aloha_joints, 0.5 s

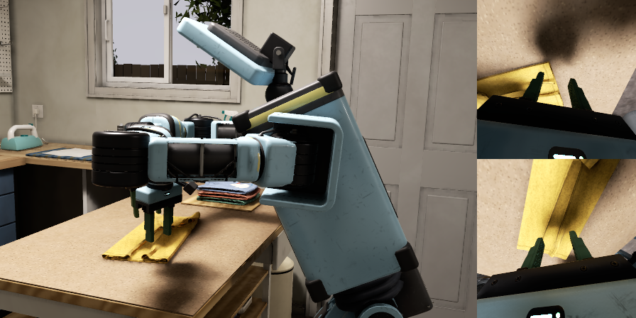R joints 114 15 -86 94 93 -96 -45, 458 -18 945, -9 -3 -100, -81 -57 9, 50. L joints 120 39 -96 128 87 -80 63, 382 112 927, 5 -9 -99, 45 89 -6, 48. Torso joints 413. Base. Camera 8 1218 1291, 16 -98 -15, -99 -17 3
[2.092, 0.675, -1.683, 2.242, 1.518, -1.394, 1.106, 0.44, 1.989, 0.257, -1.509, 1.647, 1.621, -1.671, -0.790, 0.46, 0.413, 0.000, 0.000, 0.000]

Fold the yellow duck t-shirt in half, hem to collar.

[2.070, 0.646, -1.685, 2.250, 1.460, -1.386, 1.457, 0.49, 1.977, 0.139, -1.518, 1.467, 1.594, -1.688, -1.199, 0.48, 0.412, 0.000, 0.000, 0.000]
